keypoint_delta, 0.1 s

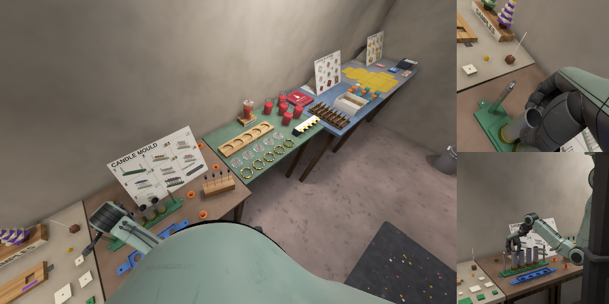R -473 733 196, 1 100 -1, -87 1 50, 30, tips 19 31 149, 31 80 150, 8 80 150, -13 51 67. Base. Camera 874, 0 78 63, 100 0 0

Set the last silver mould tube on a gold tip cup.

R500506500487500507513500493t502516496i499491498m500491497r500499501 B500500500
